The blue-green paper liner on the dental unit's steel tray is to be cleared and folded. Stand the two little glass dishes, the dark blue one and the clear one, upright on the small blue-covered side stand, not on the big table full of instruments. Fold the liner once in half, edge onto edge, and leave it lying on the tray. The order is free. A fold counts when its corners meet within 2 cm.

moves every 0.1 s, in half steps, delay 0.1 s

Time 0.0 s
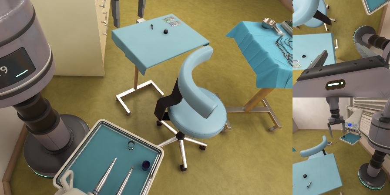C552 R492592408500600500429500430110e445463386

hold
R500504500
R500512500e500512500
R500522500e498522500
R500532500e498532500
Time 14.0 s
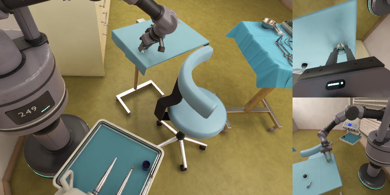C552 R510649443471585544417500445029e466550389

hold
hold
hold
hold
hold
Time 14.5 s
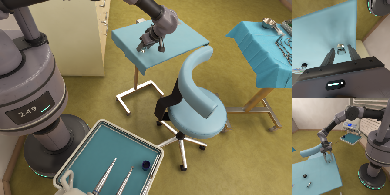C552 R510649443471585544417500445050e466550389

R503478495500500500506
R507454487
R509434473500494500500
R512426458500486500500
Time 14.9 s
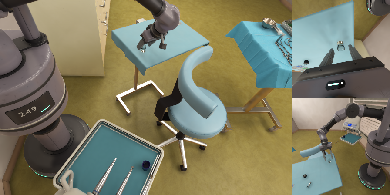C552 R511640440470585544418500443056e465545387

R511434435500476500500
R508452418500466502500
R505474413500462502500
R501492413498462502500
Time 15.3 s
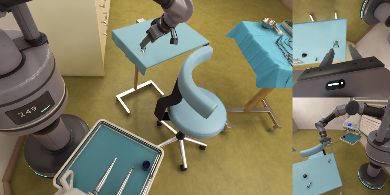C552 R514629424462585536432501426056e467544380

R499500414498462502500
R500506418500462502500
R499508422500462502500
R499506424498460502500
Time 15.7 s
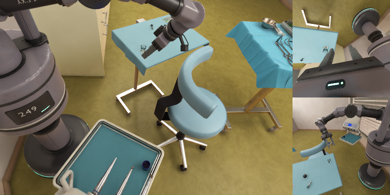C552 R514629406453585524456501410056e470551375

R499506424498460502500
R500506427498462502500
R500506429498462500500
R500506429500460500500
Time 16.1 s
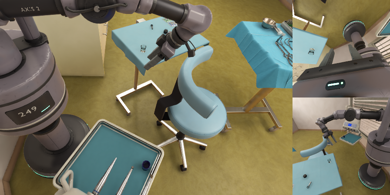C552 R514630390448585509483500401056e472558372

R500504429500460502500
R502506429498462502500
R502506429498462500500
R502504429498460500500
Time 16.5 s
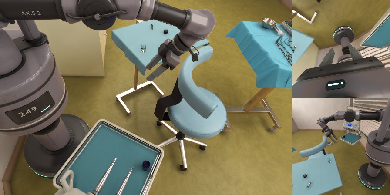C552 R515631374448585495512501401056e473560369

R502504429498460502500
R504506429498462502500
R506506428498462500500
R506508428498460500500
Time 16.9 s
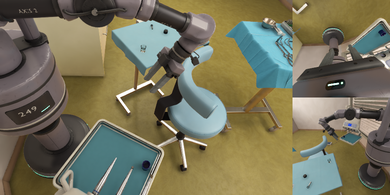C552 R516632359451585479540501408056e472555366

R506512428498460500500
R507514426498462498500
R507516422500462498500
R509520422500460500500
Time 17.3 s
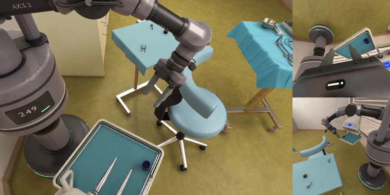C552 R517635342459585467564501423056e471548362

R510526420498460500500
R510530416498462498500
R509536412498462498500
R510544410498464500500
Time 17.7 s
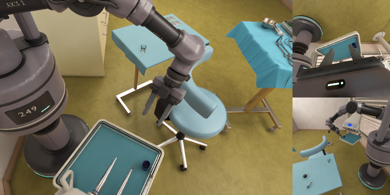C552 R519642324470585456583501445056e470545356

R511548414498474500500
R509548422500486498500
R506538440500492498500
R504528460
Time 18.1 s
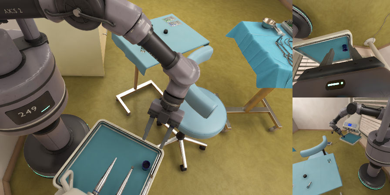C552 R521651307476585453590501456056e471550348

R504514480
R502506492
hold
R500500500
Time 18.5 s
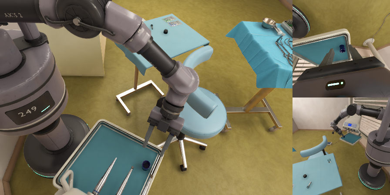C552 R521653305477585453590500456056e471552347

R500502498
R493510486
R483520470
R480528457
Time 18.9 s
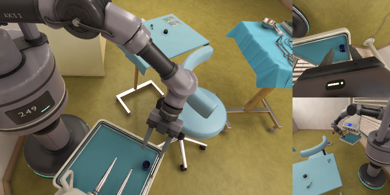C552 R519655301477585453590500456056e471552345

R476532455
R480528459
R485520471
R493510484
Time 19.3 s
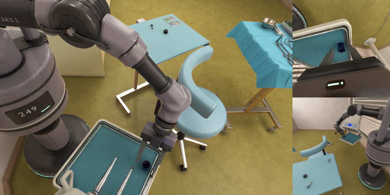C552 R515661293477585453590500456056e470554339

hold
R500500500
R500500500500500500460
R500500500500500500460
R500500500500500500460
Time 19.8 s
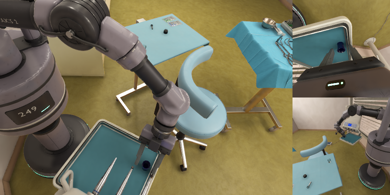C552 R515662292477585453590500456056e470554339

hold
R500500500500500500460
R500500500500500500490
R500500500500500500490
R500500500500500500490
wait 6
R502480502
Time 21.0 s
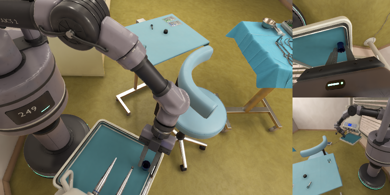C552 R515662292477585453590500456030e470554339

R502456509
R500434522500508500500
R497424538500516502500
R492426560500522502500
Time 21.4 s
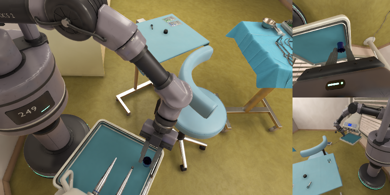C552 R515651295476585453588499453030e468545342

R487436577502528502500
R484448591502532502500
R483460598502534502500
R482468602500536502500
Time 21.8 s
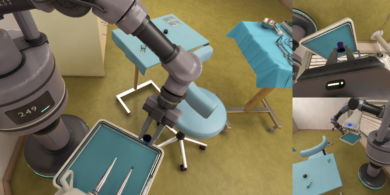C552 R512638313467585459577499436030e467538350

R484476603502536502500
R484482601502538502500
R485486599502538502500
R486490599502538500500
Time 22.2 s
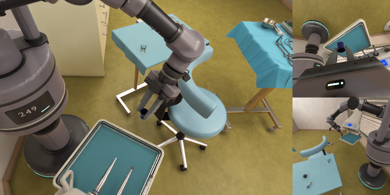C552 R509632335457585470557500418030e467538358

R487494597502538500500
R488494593502538500500
R490494594502538500500
R490494594502538500500
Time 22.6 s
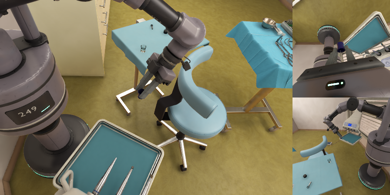C552 R506630356450585483532499405030e468539364

R490494592502538500500
R490494592502538500500
R490494592502538500500
R490494592502536500500
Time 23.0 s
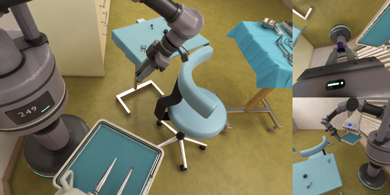C552 R503629376448585497504499400030e467538370

R492494592502536500500
R492494594502538500500
R492494594502538500500
R492492594502538500500
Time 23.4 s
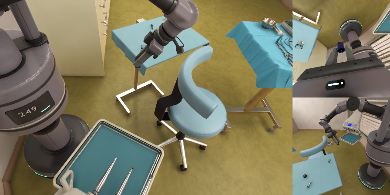C552 R501628397449585512477499403030e465536375

R493492597502538500500
R493494598502538498500
R494492603502538498500
R494492605502538500500
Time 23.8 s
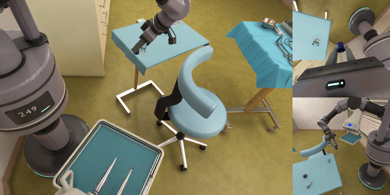C552 R499626418454585525451499413030e462532382

R493494607502538500500
R493502609502536498500
R493514607502534498500
R495534599502532498500
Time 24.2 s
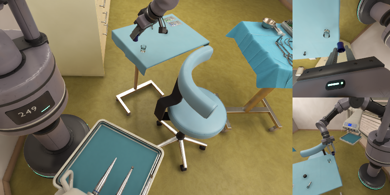C552 R497626442462585537430499429030e458531390

R495552589502528498500
R496564573502520498500
R497568555502514498500
R497558534
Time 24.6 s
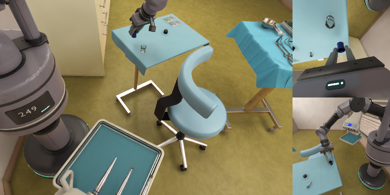C552 R496638459469585543419500442030e458539398

R498540518
R500522508
hold
hold
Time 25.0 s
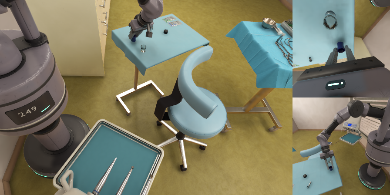C552 R496645463471585544417500444030e458543400

hold
R500502500
R500508500
R500510500
R500510500
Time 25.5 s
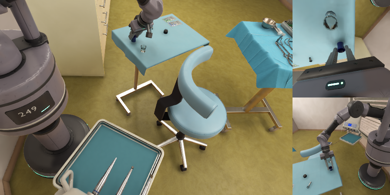C552 R496646463471585544417500444030e459544400

R500510500
R500514500
R500500500
hold
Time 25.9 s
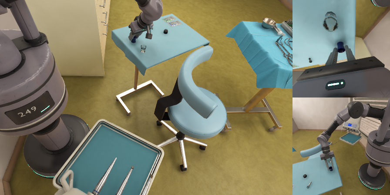C552 R496647463471585545417501444030e459544400

hold
hold
hold
hold
R500500500500500500520
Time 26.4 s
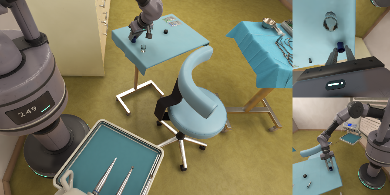C552 R496647463471585544417501444030e459544400

hold
hold
hold
hold
hold
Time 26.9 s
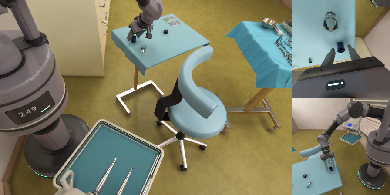C552 R496647463471585544417501444050e459544400

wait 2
R503480495
R506458489
R509438475
R510428461498498500500
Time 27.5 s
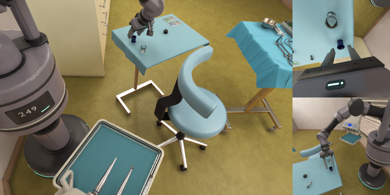C552 R497638460471585544417501444050e458538398

R508434438496496497500
R504448417495492495500
R499472402493490493500
R494494395491490492500
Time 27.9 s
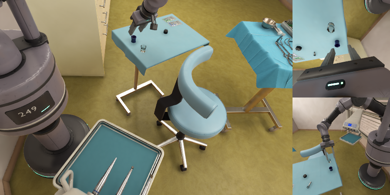C552 R498627443473587541420503440050e455525389

R493504393491490494500
R493508393491490492500
R493510393489488492500
R493508393489486492500
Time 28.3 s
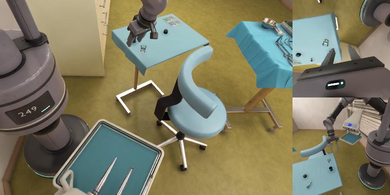C552 R497628420476591534425505434050e453517379

R493508391490486490500
R493510391490488490500
R493510393488488489500
R493508393488486489500
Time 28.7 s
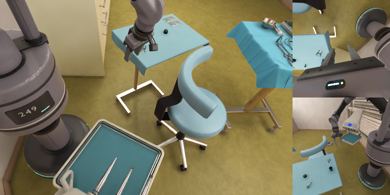C552 R496630396481595526432507427050e450512369

R493508391488486489500
R493510391488488489500
R493510393490488488500
R493512393490488490500
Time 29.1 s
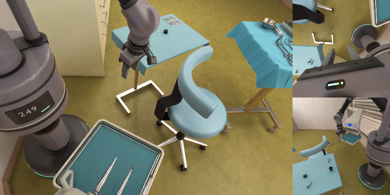C552 R494632372488597519440508421050e447508359

R495516393488488489500
R495522393488488489500
R494530397490488490500
R495538399490488490500
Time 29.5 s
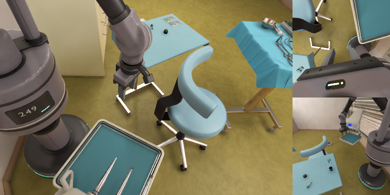C552 R493636349495599512448507415050e446508349

R497546402489490492500
R496552405491492492500
R495560411491492492500
R496564416493492493500
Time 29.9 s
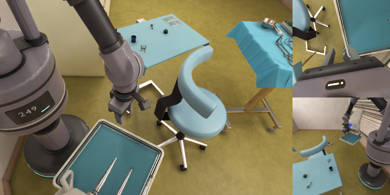C552 R492648329500600507454506411050e450514338

R498564426495496495500
R496560436
R497548453
R498534467
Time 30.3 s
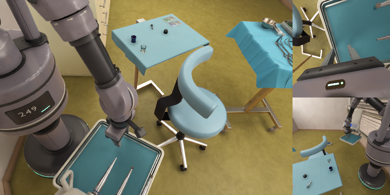C552 R492660315502600506456506410050e453524329

R499518484
hold
hold
R499514494
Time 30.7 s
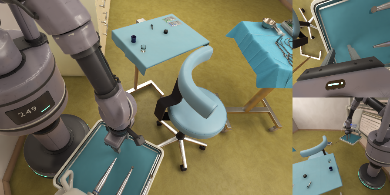C552 R492662313502600505456505410050e454525327

R500526488
R502522492500498500500
R500510498498498500511
R497504495
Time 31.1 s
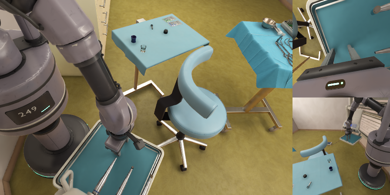C552 R492666311502600504457505410050e455529326

R496504491500500500523
R494504489
R494504489
hold
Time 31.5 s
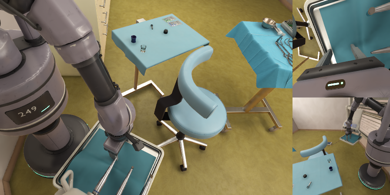C552 R491666309502600504457504410072e455529325

R498504498
hold
hold
R500506500498500502500
R500510500493500503500
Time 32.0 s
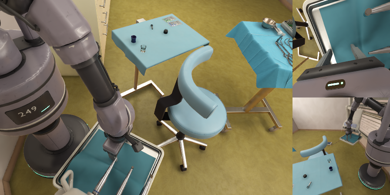C552 R491666309501600502457503410072e455529325

R500508500493500503500
R500508500495500503500
hold
hold
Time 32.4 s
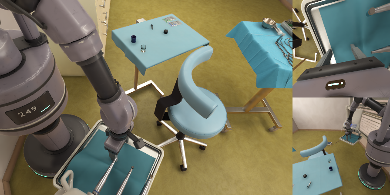C552 R491667309499600498457498410072e456529327

R500506500498500502500
R500504500493500503500
R500500502489500506500
R500498502486500507500
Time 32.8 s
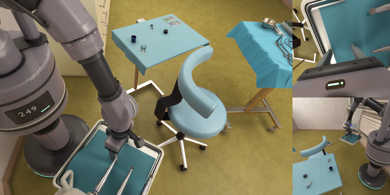C552 R491666309498600495457494410072e457529328

R500496502486500507500
R500496500484500509500
R500494500482500509500
R500494500480500510500
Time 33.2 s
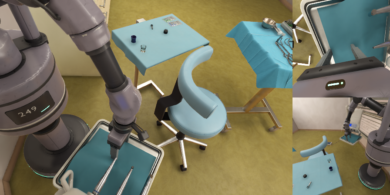C552 R491665309492598483457481412073e459529334

R500492500477500512500
R500492502477500512497
R500490502475500511500
R500488500475500511500
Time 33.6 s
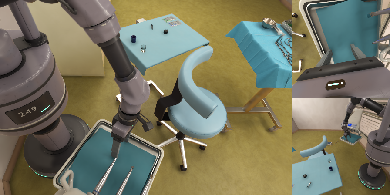C552 R491662309484593467459463416073e462531341

R502486500473500513500
R502484502471500515500
R501484504470500517500
R502484502468500516500
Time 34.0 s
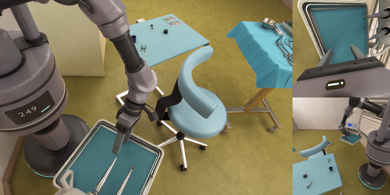C552 R491659310474582448464442426070e466536350

R504484503469500514500
R503484505469500514503
R501486504468500516500
R503488507468498516500
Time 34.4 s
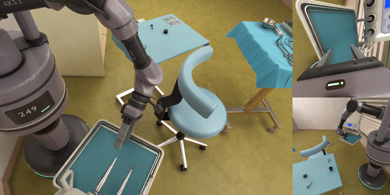C552 R492655311466564431472423443070e470546358

R503488507468498516500
R503488507468500516500
R503490507468500516500
R503492507468500516500
